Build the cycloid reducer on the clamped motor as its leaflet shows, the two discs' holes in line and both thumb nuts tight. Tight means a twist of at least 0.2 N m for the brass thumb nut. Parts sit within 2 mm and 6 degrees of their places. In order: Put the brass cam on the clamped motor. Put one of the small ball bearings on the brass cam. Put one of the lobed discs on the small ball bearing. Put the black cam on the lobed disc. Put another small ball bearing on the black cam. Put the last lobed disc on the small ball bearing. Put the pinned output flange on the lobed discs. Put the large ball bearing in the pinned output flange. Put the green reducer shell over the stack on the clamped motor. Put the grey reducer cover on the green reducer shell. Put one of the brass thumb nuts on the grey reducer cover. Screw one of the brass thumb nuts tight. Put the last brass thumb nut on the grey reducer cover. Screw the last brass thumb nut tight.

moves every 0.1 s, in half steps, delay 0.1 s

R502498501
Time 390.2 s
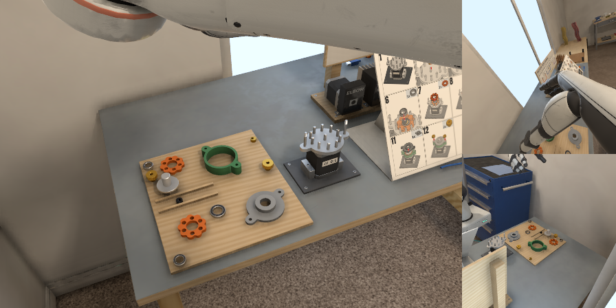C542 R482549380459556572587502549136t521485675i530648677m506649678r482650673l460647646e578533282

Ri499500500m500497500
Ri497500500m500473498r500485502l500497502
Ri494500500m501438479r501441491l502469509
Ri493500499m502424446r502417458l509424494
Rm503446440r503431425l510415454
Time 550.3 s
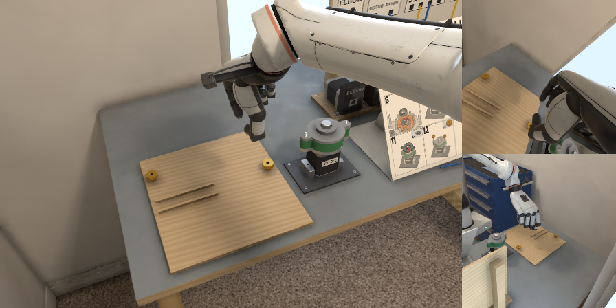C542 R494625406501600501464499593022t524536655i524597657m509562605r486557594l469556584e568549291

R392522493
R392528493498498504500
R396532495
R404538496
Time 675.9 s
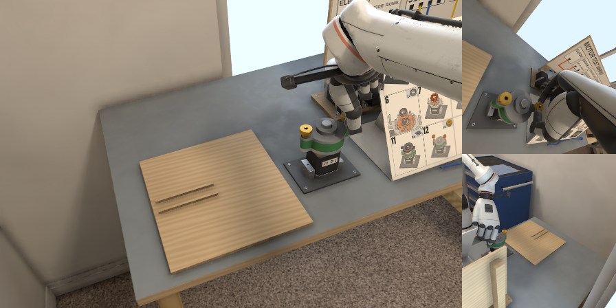C542 R551629412525597497510500599009t524545654i525587656m509564589r485561580l469559573e574548283

R500498500499574497500t500501500i500499500m500500501
R500498500499540497500t499500500i500499500m500501499r500500499
Rt500499500i500501500r500500499
Rt501498500i500502500m500500499
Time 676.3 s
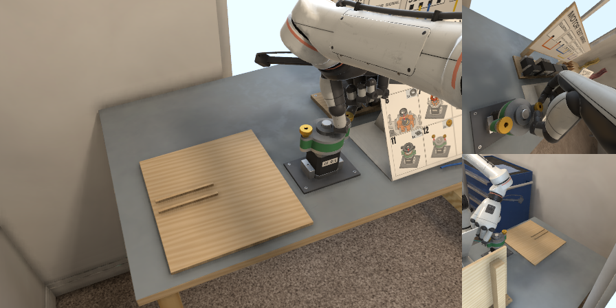C542 R551629411522597488550500586010t523544654i525587656m509564590r486560580l469559573e568549295

Rt501498500i500503500
Rt500497500i499503500
hold
Rt500499500i500502500m500498506r500498503l500500503
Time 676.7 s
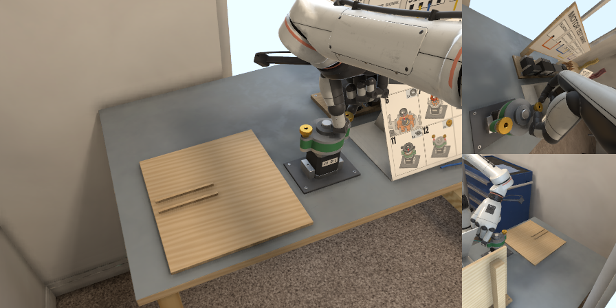C542 R551629412522597487550500586015t524541654i525590656m509564589r486560580l469559573e568549296

Rt500501500i500501500m500499508r500498509l500499505
R500500500500478500500m500500508r500498508l501497508
R498500499500440500500m499500509r500499504l501498505
R499496497500418500500m499499507r500500503
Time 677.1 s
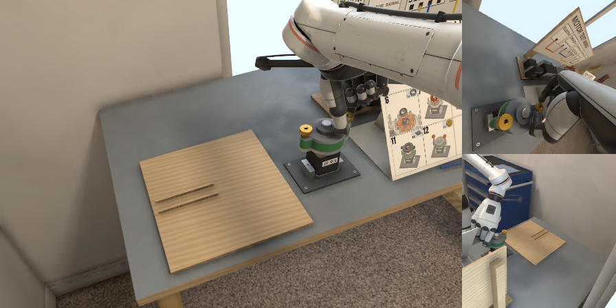C542 R551629412524596489538501592015t524541654i525591656m509563598r486558588l469557579e569549294

R501496498502426501500m500500503r500500503l500500502
R502496501503442503500m500500503l500500502
R500498500501448503500r500500503l500500502
R501498498501448503500r500500503l501500502
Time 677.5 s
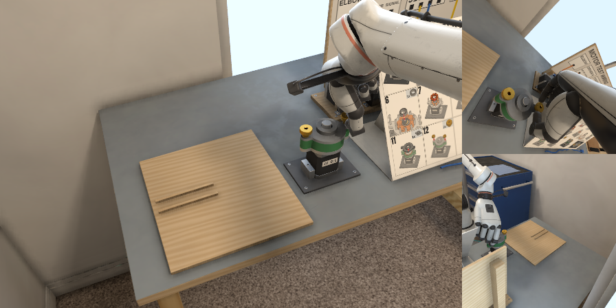C542 R551629413527596503482502598014t524541654i525592656m509562605r486557592l469557582e574548281

R503498499501450503500
R504496502503454503500l501499501
R502498501501456503500l500499501
R503498499499458502500
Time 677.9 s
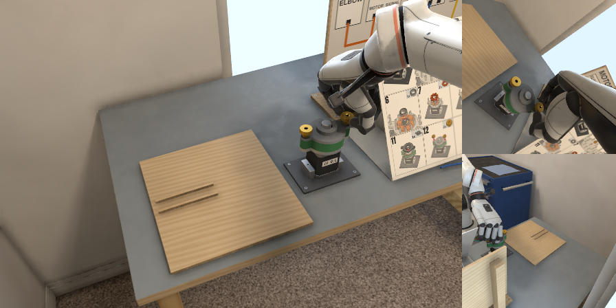C542 R550629413523596512452501588014t524541654i525592656m509562605r486557594l470556584e575549279

R502500501499458502500
R502500501501454503500
R500500500499452502500
R500498500499450502500
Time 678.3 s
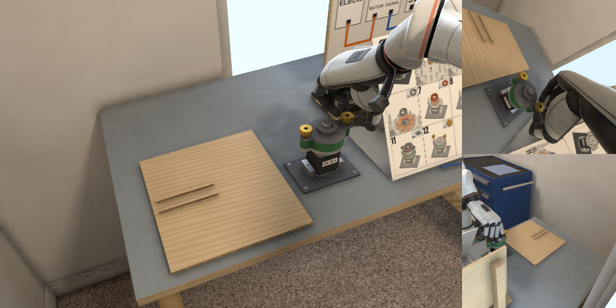C542 R550629414518596519425500567014t524541654i525592656m509562605r486557594l469555584e574548280

R499498502499448502500
R499498502499450502500t500502500i500498500
R500500500497468501500
Rt501508497i501492497m500500498r500500497l501500498
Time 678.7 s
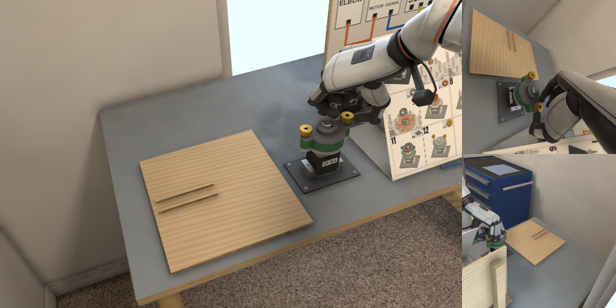C542 R549629414509596525406500534012t524543654i525591657m509562605r486557594l469556584e574549290

R501500498499516502500t502516494i503484493m500500495r500500496l501501496
R501498498499540502500t503522490i504480489r500500496
R499496497500550500500i503483491m500500495r500500496l501501496
R499496497501552498500t503520491i503483492m500500496r500500496l501501497
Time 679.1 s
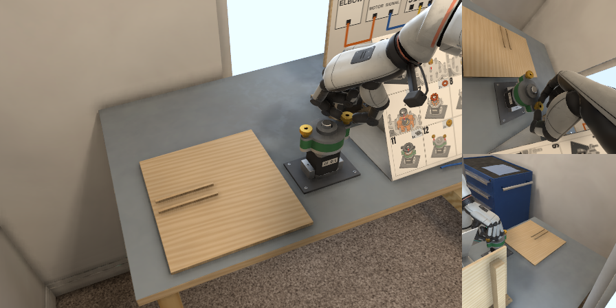C542 R550629414513597521414500551006t524547653i526585654m509562600r486557590l470556581e574549287

R499496497503550499500t503518492i503484493m500500496r500500496l501501497
R499496497502548501500t502516493i502486494m500500496r500501496l500501497
R498496499502546501500t502513494i501488495m500500496r500501496l500501497
R498496499503544499500t502510496i502491496m500500496r499501496l500501497
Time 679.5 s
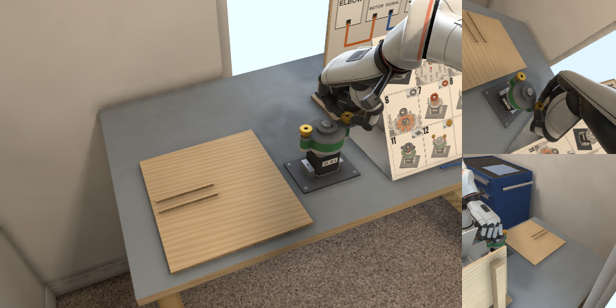C542 R551629414520597515438501579005t524547654i525586655m509562595r486558585l470558576e574548280

R498496499503544499500t502509497i501493497m500501496r499501496l500501497
R498498499503544499500t502507497i501495498
R498498499501548498500t501505498i500496499m500502498r500502498l500501498
R498498499501550498500t501504498i500497499
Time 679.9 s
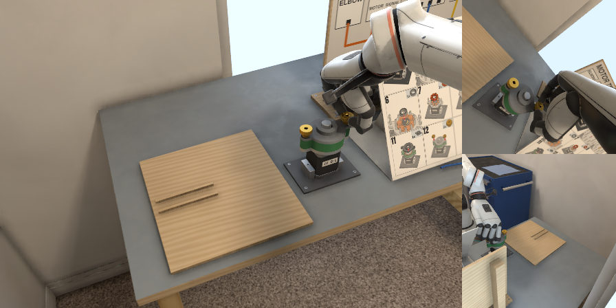C542 R551629413524597508468500595007t524546654i525586655m509563590r486559580l469559573e575549278

R498498499501550498500r500502499
R500498500501550498500i500497499
R500498500501562498500t501504499
R500498500501582498500i500498499
